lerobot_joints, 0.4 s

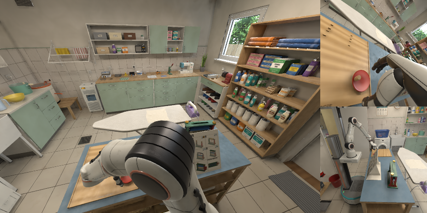R joints -55 16 123 -66 66 94, 418 269 101, -8 -16 -98, 88 -47 0, 104, tips 21 4 176, 34 129 178, 9 129 178, -14 57 94, -30 56 85. Torso joints 587. Base. Camera 28 139 816, 83 -18 -53, -21 -98 0
{"j1.pos": -54.6, "j2.pos": 15.8, "j3.pos": 123.4, "j4.pos": -65.9, "j5.pos": 65.9, "j6.pos": 94.4, "grip.pos": 76, "thumb_x.pos": 21.1, "thumb_y.pos": 3.9, "thumb_z.pos": 176.1, "index_x.pos": 34.1, "index_y.pos": 129.4, "index_z.pos": 178.0, "middle_x.pos": 8.7, "middle_y.pos": 129.2, "middle_z.pos": 177.6, "ring_x.pos": -13.9, "ring_y.pos": 57.4, "ring_z.pos": 94.0, "little_x.pos": -30.2, "little_y.pos": 55.5, "little_z.pos": 84.6, "t1.pos": 587.3, "forward.pos": 0.0, "left.pos": 0.0, "turn_left.pos": 0.0}

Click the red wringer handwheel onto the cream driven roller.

{"j1.pos": -53.5, "j2.pos": 20.3, "j3.pos": 121.4, "j4.pos": -66.9, "j5.pos": 63.5, "j6.pos": 96.8, "grip.pos": 77, "thumb_x.pos": 21.1, "thumb_y.pos": 3.8, "thumb_z.pos": 176.1, "index_x.pos": 34.0, "index_y.pos": 129.6, "index_z.pos": 177.9, "middle_x.pos": 8.7, "middle_y.pos": 129.8, "middle_z.pos": 177.6, "ring_x.pos": -13.9, "ring_y.pos": 57.5, "ring_z.pos": 94.2, "little_x.pos": -30.4, "little_y.pos": 55.1, "little_z.pos": 84.2, "t1.pos": 587.2, "forward.pos": 0.1, "left.pos": 0.1, "turn_left.pos": 0.0}
